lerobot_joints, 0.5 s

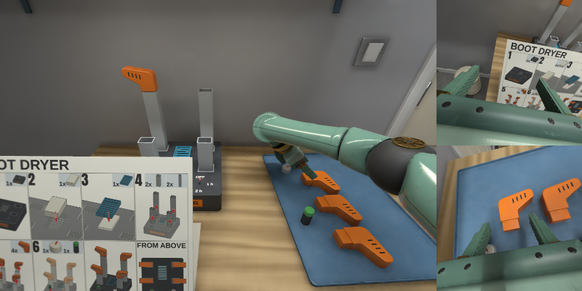R joints 94 26 -97 56 106 -135 -4, 619 -381 75, -10 -70 -71, -99 13 1, 70. L joints 108 113 -77 135 109 -57 -155, 428 412 288, 82 -23 -53, -27 -96 0, 106. Torso joints 260. Base. Head -10 34. Camera 186 -16 493, 81 -15 -56, -18 -98 0
{"right_j1.pos": 94.3, "right_j2.pos": 26.0, "right_j3.pos": -96.8, "right_j4.pos": 55.8, "right_j5.pos": 105.6, "right_j6.pos": -135.0, "right_j7.pos": -4.0, "right_grip.pos": 64, "left_j1.pos": 108.5, "left_j2.pos": 112.8, "left_j3.pos": -77.0, "left_j4.pos": 134.6, "left_j5.pos": 108.6, "left_j6.pos": -56.9, "left_j7.pos": -155.1, "left_grip.pos": 96, "t1.pos": 260.4, "forward.pos": 0.0, "left.pos": 0.0, "turn_left.pos": 0.0, "pan.pos": -10.2, "tilt.pos": 34.4}

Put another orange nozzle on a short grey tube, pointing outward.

{"right_j1.pos": 91.5, "right_j2.pos": 25.7, "right_j3.pos": -96.4, "right_j4.pos": 52.8, "right_j5.pos": 100.1, "right_j6.pos": -130.2, "right_j7.pos": -8.2, "right_grip.pos": 64, "left_j1.pos": 108.5, "left_j2.pos": 112.8, "left_j3.pos": -77.1, "left_j4.pos": 134.6, "left_j5.pos": 108.6, "left_j6.pos": -56.9, "left_j7.pos": -155.2, "left_grip.pos": 96, "t1.pos": 260.4, "forward.pos": 0.0, "left.pos": -0.1, "turn_left.pos": 0.0, "pan.pos": -10.2, "tilt.pos": 34.4}
